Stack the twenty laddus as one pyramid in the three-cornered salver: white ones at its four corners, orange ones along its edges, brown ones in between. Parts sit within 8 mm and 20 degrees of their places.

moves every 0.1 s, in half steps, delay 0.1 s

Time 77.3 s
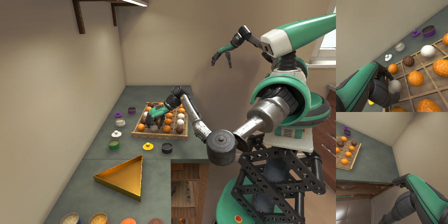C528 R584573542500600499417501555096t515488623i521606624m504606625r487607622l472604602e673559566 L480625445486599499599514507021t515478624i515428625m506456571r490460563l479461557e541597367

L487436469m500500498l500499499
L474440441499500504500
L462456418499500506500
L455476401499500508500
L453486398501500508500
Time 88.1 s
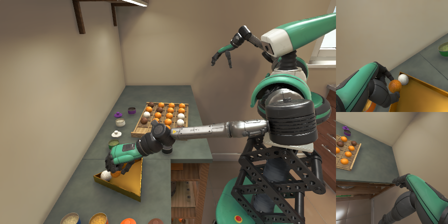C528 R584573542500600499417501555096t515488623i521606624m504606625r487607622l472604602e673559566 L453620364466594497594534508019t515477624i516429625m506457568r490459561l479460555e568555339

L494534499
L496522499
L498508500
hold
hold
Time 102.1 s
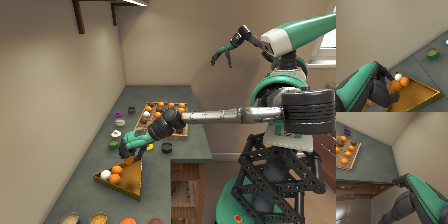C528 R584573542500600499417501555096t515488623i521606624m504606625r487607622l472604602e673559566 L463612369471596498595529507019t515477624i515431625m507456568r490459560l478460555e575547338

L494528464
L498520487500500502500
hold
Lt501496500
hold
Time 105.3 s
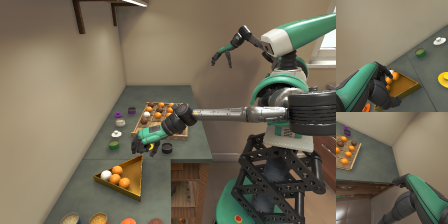C528 R584573542500600499417501555096t515488623i521606624m504606625r487607622l472604602e673559566 L476614383473596497596527510034t515487625i515420625m507457574r490460565l479461560e578548337

L561500594501498492500
L561502594501498492500
L559502594
L559502594501498492500
L559500594501498492500
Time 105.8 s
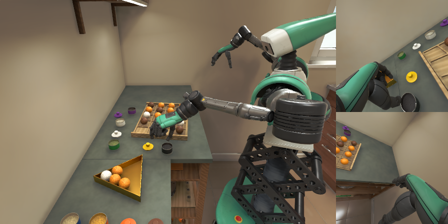C528 R584573542500600499417501555096t515488623i521606624m504606625r487607622l472604602e673559566 L491614407478598498597522511034t515487625i515420625m507457574r490460566l479461560e571553338

L559500592501498492500
L559502592501498494500
L559504592501498492500
L556508587
L551512580499498494500e434604584
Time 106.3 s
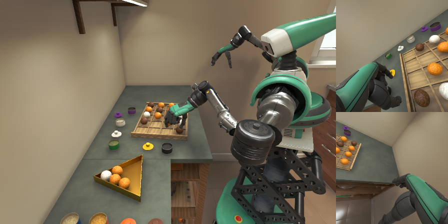C528 R584573542500600499417501555096t515488623i521606624m504606625r487607622l472604602e673559566 L506614430484599499598516513034t515487625i515420625m507457574r490460566l479461560e553575347

L538520560e456570567
L524520537
L510516514500500498500
hold
hold
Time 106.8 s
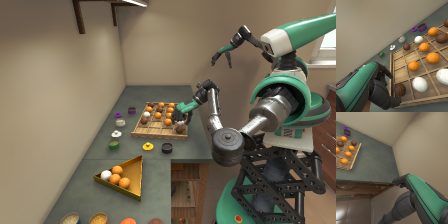C528 R584573543500600499417501555096t515488623i521606624m504606625r487607622l472604602e673559566 L513618441486599498598514514034t515487625i515420625m507457574r490460566l479461560e543591361

hold
hold
L500524498t500495500i500505500
L500544498
L500542498t500495500i500505500
L500522500t500495500i500505500
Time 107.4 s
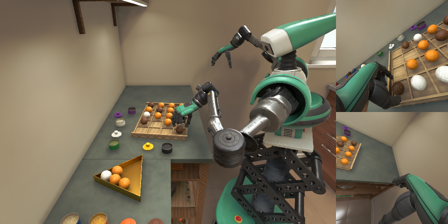C528 R584573542500600499417501555096t515488623i521606624m504606625r487607622l472604602e673559566 L513622440487599498598513513028t515484625i515424625m507457574r490460566l479461560e544592360

L500508500t500496500i500505500
Lt500495500i500505500
Lt500498500i499500500
Lt500496499i500504499m500500499r500500499l500500499
Lt500496499m500500497r500500497l500500498
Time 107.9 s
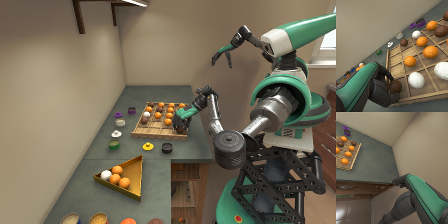C528 R584573542500600499417501555096t515488623i521606624m504606625r487607622l472604602e673559566 L513625440487599498598513514022t515479625i515428626m507457574r490460566l479461560e545592359

L500498500t500495499i501506499l500500497
L500486500m500500497r500500497
L498470498m500500497l500499498
L490448486500500502500r499499498
L479434468
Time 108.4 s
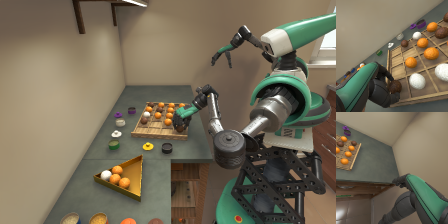C528 R584573542500600499417501555096t515488623i521606624m504606625r487607622l472604602e673559566 L513623440487599499598513513020t515478624i515430625m507457570r491460562l478460556e544592359

L459440442499502504500
L443456421499502506500
L435476407499502506500
L433488407501502506500
L431496407499504508500e583392454
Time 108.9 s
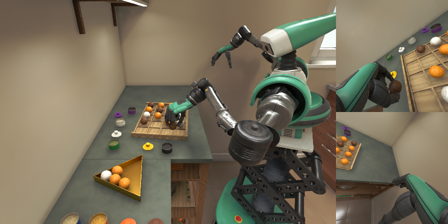C528 R584573542500600499417501555096t515488623i521606624m504606625r487607622l472604602e673559566 L502611425483599498598517513020t515478624i515430625m507457569r490459561l478460556e554573346

L431498407499502508500
L429498404501502508500
L430498402501502508500
L430498402499502508500
L431498405499502508500
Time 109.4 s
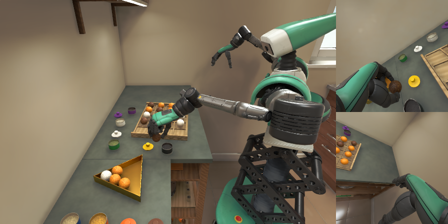C528 R584573542500600499417501555096t515488623i521606624m504606625r487607622l472604602e673559566 L484611402478597498597522511019t515478624i515431625m507457569r490459561l478460556e571552338

L431500407499502508500
L431502407499502508500
L435512409499502508500
L442520417499502506500
L457528442499502506500
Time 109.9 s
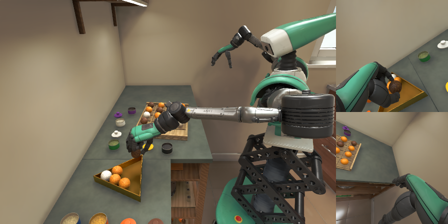C528 R584573542500600499417501555096t515488623i521606624m504606625r487607622l472604602e673559566 L467612378472596498596528509019t515478624i515431625m507457569r490459561l478460556e575550338

L477530470
L492522490
hold
hold
hold
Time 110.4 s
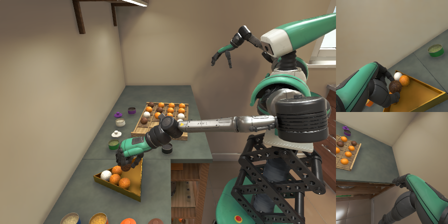C528 R584573542500600499417501555096t515488623i521606624m504606625r487607622l472604602e673559566 L461617370470595498595531508019t515478624i515431625m507457569r490459561l478460556e572552338

hold
L500516500
L498532500
L498544500
L496540499
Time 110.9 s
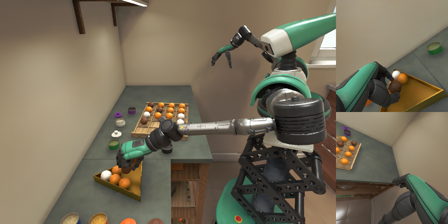C528 R584573542500600499417501555096t515488623i521606624m504606625r487607622l472604602e673559566 L461621370470595497595531508019t515478624i515431625m507457569r490459561l478460556e572553338

L496532499
L496520499
hold
hold
hold
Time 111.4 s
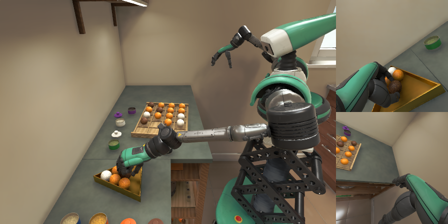C528 R584573542500600499417501555096t515488623i521606624m504606625r487607622l472604602e673559566 L460627370470595498595531508019t515478624i515431625m507457569r490459561l478460556e569557338

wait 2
Lt500498500i500502500
Lt500501500i500500501
L500496498i500499500
L500492498t500502500i500498500
L502480500t500504500i500495500m500500501r500500501l500500501
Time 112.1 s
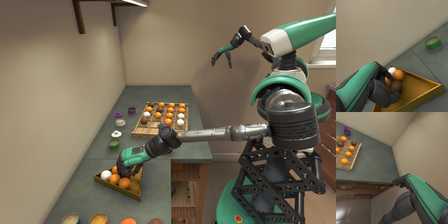C528 R584573542500600499417501555096t515488623i521606624m504606625r487607622l472604602e673559566 L460627370469595497595531508020t515478624i515430626m507457569r490459561l478460556e569557338

L503466505t500508500i500490500m500500503r500500502l500500502
L510448524m500500504r500501503
L520440546500502498500m500500504r500501503
L534452575501502496500r500500502l501500501
L541470590501504494500r500500502
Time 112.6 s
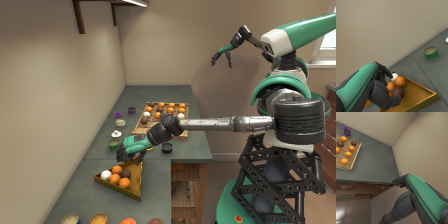C528 R584573542500600499417501555096t515488623i521606624m504606625r487607622l472604602e673559566 L462616376470595498595530507033t515486624i515420625m507457573r490460565l478460558e572553338

L543488601501504494500
L543496603501504494500l500501501
L542500605501504494500
L543500603501504494500
L545500603499506494500
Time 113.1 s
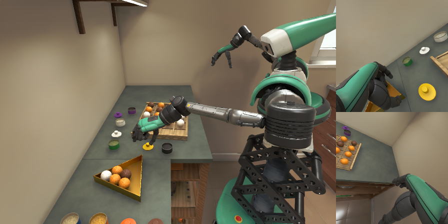C528 R584573542500600499417501555096t515488623i521606624m504606625r487607622l472604602e673559566 L473614401474597499597526504033t515487624i515420625m507457574r490460566l478461559e568557339

L545502603499506492500
L543502603501504492500
L543502601501504492500
L543500601501504492500
L543500601499504492500e437586570
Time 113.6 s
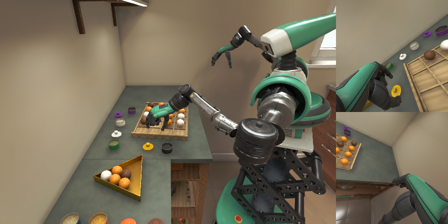C528 R584573542500600499417501555096t515488623i521606624m504606625r487607622l472604602e673559566 L485614427480598500598520500033t515487624i515420625m507457574r490460566l478461559e554573346

L543500603499504494500e439576581
L543502603501504494500e446568590
L542508599501504494500
L539514588501504496500
L527520564
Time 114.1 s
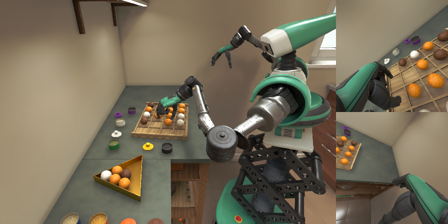C528 R584573542500600499417501555096t515488623i521606624m504606625r487607622l472604602e673559566 L495614452485599501599515497033t515487624i515420625m507457574r490460566l478461559e540592366

L518522538500502498500
L507514516
hold
hold
hold
L500524500t500495500i500505500
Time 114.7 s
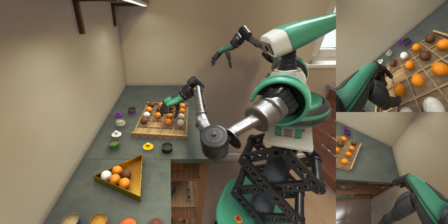C528 R584573542500600499417501555096t515488623i521606624m504606625r487607622l472604602e673559566 L499618459486599501599514496033t515487624i515420625m507457574r490460566l478461559e537597375

L500546500
L500544498t500495500i500505500
L498524498t500496500i500505500
Lt500496500i500505500
L500502500t500496500i500505500
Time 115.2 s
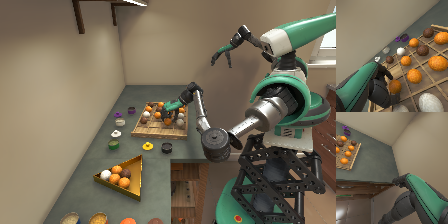C528 R584573542500600499417501555096t515488623i521606624m504606625r487607622l472604602e673559566 L499625459486599501599514495025t515481624i515426626m507457574r490460566l478461559e539599373

Lt500499500i500501500
Lt500497499i500504499r500500499
Lt500496499m500500498r500500497l501500498
L500496500t500495499i500505499m500500497
L500484500m500500497r500500497l501500497
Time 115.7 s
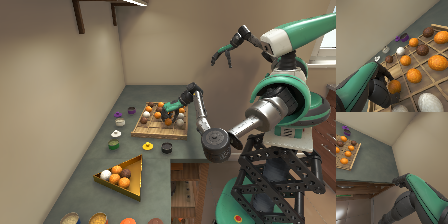C528 R584573542500600499417501555096t515488623i521606624m504606625r487607622l472604602e673559566 L499625459486599501599514496021t515479624i515429625m507457573r490460564l479461558e539600373

L498470498m500500497
L493448484r500499498l500499498
L486436465500498502500m500499498
L471440434499496504500e511454447
L459458412499496506500
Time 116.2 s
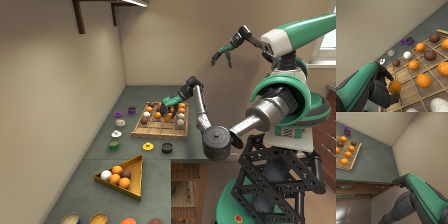C528 R584573543500600499417501555096t515488623i521606624m504606625r487607622l472604602e673559566 L497615455485599501599515496020t515479624i515430625m507456569r490459561l479460555e538596372

L451476396499496506500
L450490394499496506500
L450496394499496506500
L450498394501496508500
L450496394501496508500
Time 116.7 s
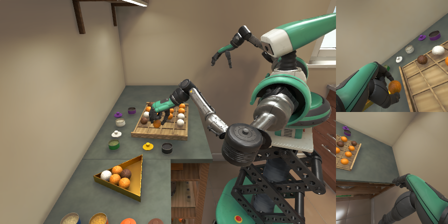C528 R584573542500600499417501555096t515488623i521606624m504606625r487607622l472604602e673559566 L484611429481598500598519500020t515478624i515430625m507456568r490459561l478460555e549581351

L452496394501494508500
L450498394499494508500
L450500394499496508500e551442476
L450500394499496508500
L450500394501494508500
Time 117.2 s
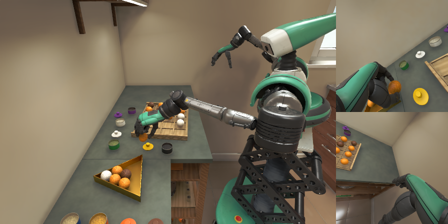C528 R584573542500600499417501555096t515488623i521606624m504606625r487607622l472604602e673559566 L471611402474597499597526504020t515478624i515430625m507456568r490459561l478460555e563560341

L451508398
L457518407499496506500
L469528434
L482530462499498504500
L494520487
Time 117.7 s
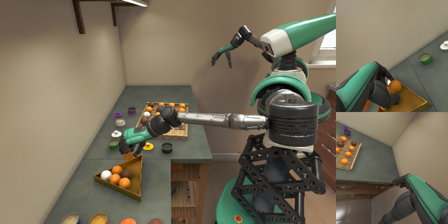C528 R584573542500600499417501555096t515488623i521606624m504606625r487607622l472604602e673559566 L460615380470595498595530507020t515478624i515430625m507456568r490459561l478460555e569555339

L498508498
hold
hold
hold
L500514502
L500532502
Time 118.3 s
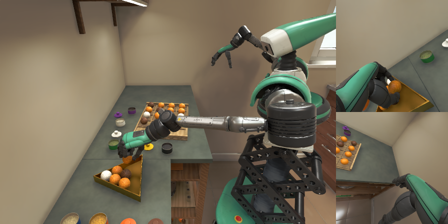C528 R584573542500600499417501555096t515488623i521606624m504606625r487607622l472604602e673559566 L460617379469595498595531507020t515478624i515430625m507456568r490459561l478460555e568556339

L498544502
L496544501
L496534501
L498522502
hold
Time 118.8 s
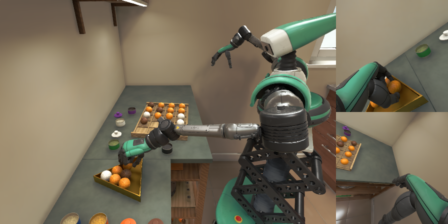C528 R584573542500600499417501555096t515488623i521606624m504606625r487607622l472604602e673559566 L459627380469595498595531507020t515478624i515430625m507456568r490459561l478460555e566559339

hold
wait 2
Lt500497500
L500498500t500499500i500501500
L500494500t500501500i500499500
L500490500t500502500i500498500
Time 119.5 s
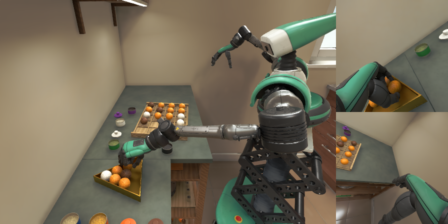C528 R584573542500600499417501555096t515488623i521606624m504606625r487607622l472604602e673559566 L459628380469595498595531507020t515478624i515430625m507456568r490459561l478460555e565560340

L500480500t500502500i500498500
L504468503t500506500i500493500m500500502r500500502l500500501
L515450519t500507500i500491500m500500504l500500502
L528440539500502498500m499500505r500500502
L544450563501504494500r500500502l500500502
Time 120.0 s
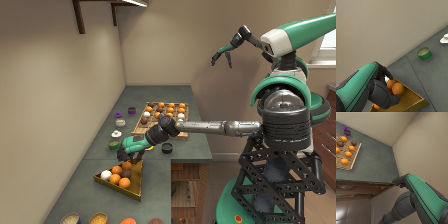C528 R584573542500600499417501555096t515488623i521606624m504606625r487607622l472604602e673559566 L460621381469595498595531507029t515484624i515423625m507456570r490459563l478460556e567558339

L556470577499504492500r500500502
L564488586500504490500r500500502
L564496588500506490500l500501501
L563500590500506490500
L564500588500508490500l501501501
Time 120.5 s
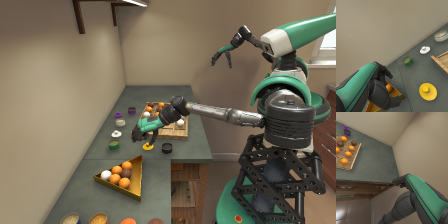C528 R584573542500600499417501555096t515488623i521606624m504606625r487607622l472604602e673559566 L474614400475597499597525504034t515486624i515420625m506456574r490459565l478460558e567557339

L564500588500508488500
L562500588502508488500m500500501
L561502590502506488500
L562502588500506488500
L564502588500506488500
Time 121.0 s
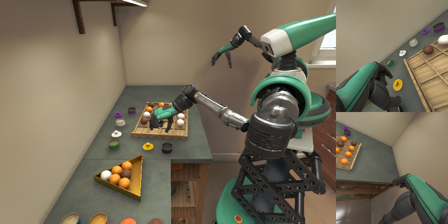C528 R584573542500600499417501555096t515488623i521606624m504606625r487607622l472604602e673559566 L490614422484599500599516498034t515487624i515420625m506456574r490459566l479461559e558567343

L562500588500508488500
L564500588500508490500e442580573
L562502588500506490500e445570584
L560506586499504492500e450558587
L556512577499504492500e461550583
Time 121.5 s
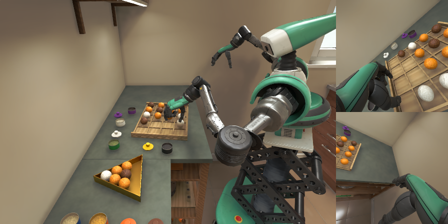C528 R584573542500600499417501555096t515488623i521606624m504606625r487607622l472604602e673559566 L506614444493600501599507492034t515487624i515420625m506456574r490459566l479461559e544588359

L539516556
L523520532501502496500
L510514514
hold
L500500500
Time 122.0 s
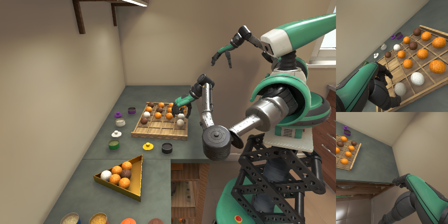C528 R584573542500600499417501555096t515488623i521606624m504606625r487607622l472604602e673559566 L515617457497600500599503490034t515487624i515420625m506456574r490459566l479461559e538596372

hold
hold
L500524498t500495500i500505500
L500544498
L500542500t500495500i500505500
L500522502t500496500i500505500
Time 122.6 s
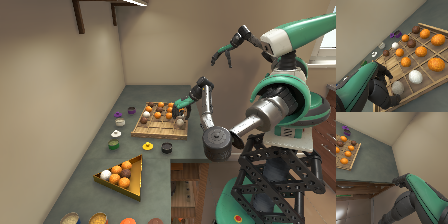C528 R584573542500600499417501555096t515488623i521606624m504606625r487607622l472604602e673559566 L515622457497600501599503490029t515483624i515423625m506456574r490459566l479461559e539597371

L500508500t500496500
Li500504500
Lt500496500i500504500
Lt500496500i500505500
Lt500499500i500502500
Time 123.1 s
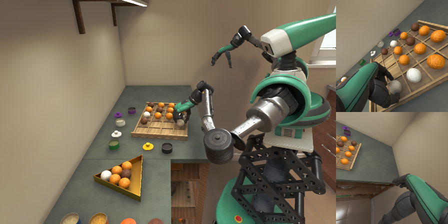C528 R584573542500600499417501555096t515488623i521606624m504606625r487607622l472604602e673559566 L515625457497600501599503490022t515479624i515428625m506456574r490459566l479461559e540598370

L500498500t500496499i500505499m500500498r500500498l500500499
L500486500m500500497r500500497l500500497
L498470498t500494499i500506499m500500497
L495448485m500500497r500500497l501500498
L486434465m500500497l500499498
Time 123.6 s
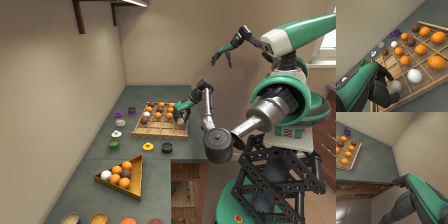C528 R584573542500600499417501555096t515488623i521606624m504606625r487607622l472604602e673559566 L515622457497600501599503490020t515478624i515430625m506456572r490460563l479461557e539597371

L473440434500498500500m500500497r500499498
L461456410500496500500r500499498
L453476396500494500500
L452488392
L452496392500496502500
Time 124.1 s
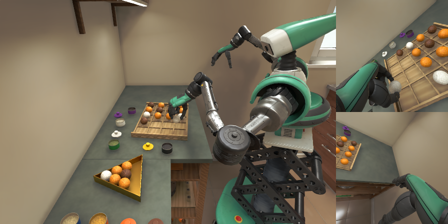C528 R584573542500600499417501555096t515488623i521606624m504606625r487607622l472604602e673559566 L507611440497600501600503492019t515477624i515431625m506456568r490459560l478460555e546584355

L452496394500494502500e591374431
L452496394500494502500
L450496392500494500500
L452498392500494500500
L452498392500494500500
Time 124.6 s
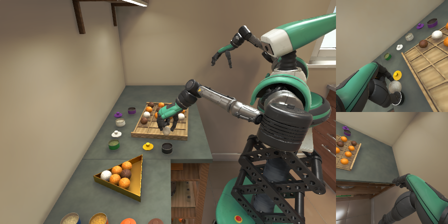C528 R584573542500600499417501555096t515488623i521606624m504606625r487607622l472604602e673559566 L495610413497600500600503497018t515476624i515431625m506456568r490459560l478460555e567557339

L452498392500494502500
L450498392498494502500
L450498392498492500500
L452498392500494500500
L452500392500494500500
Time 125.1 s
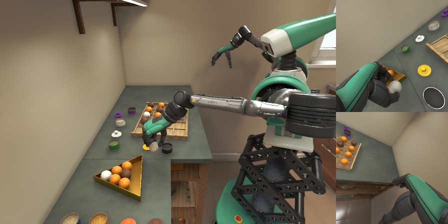C528 R584573542500600499417501555096t515488623i521606624m504606625r487607622l472604602e673559566 L483610386497600500600503502018t515476624i515431625m506456568r490459560l478460555e577549337

L452502392500494502500
L455510397500494502500
L460518406
L471528434498496500500
L482530464
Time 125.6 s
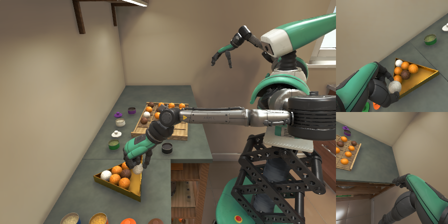C528 R584573542500600499417501555096t515488623i521606624m504606625r487607622l472604602e673559566 L471612360497600501600503507018t515476624i515431625m506456568r490459560l478460555e577550337

L494520487
L498508498
hold
hold
hold
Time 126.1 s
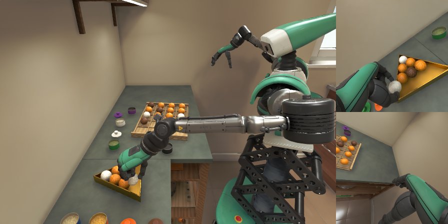C528 R584573542500600499417501555096t515488623i521606624m504606625r487607622l472604602e673559566 L469617355497600500600503508018t515476624i515431625m506456568r490459560l478460555e575552337

hold
L500512500
L500526500
L500538502
L500536500
L500528500
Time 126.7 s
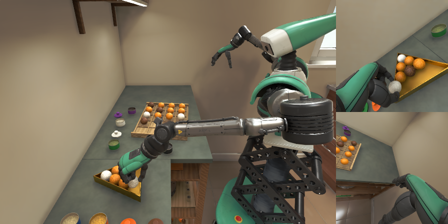C528 R584573542500600499417501555096t515488623i521606624m504606625r487607622l472604602e673559566 L469621355497600500600503508018t515476624i515431625m506456568r490459560l478460555e575553337

L500518500
hold
hold
L500500500
hold
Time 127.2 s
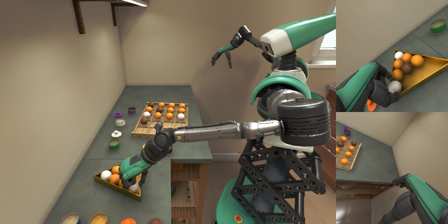C528 R584573542500600499417501555096t515488623i521606624m504606625r487607622l472604602e673559566 L468626355497600500600503508018t515476624i515431625m506456568r490459560l478460555e574553337

hold
hold
L502498500t500498500i500502500
L502496500t500501500i500501500
L500494500i500499500
L500492500t500502500i500498500
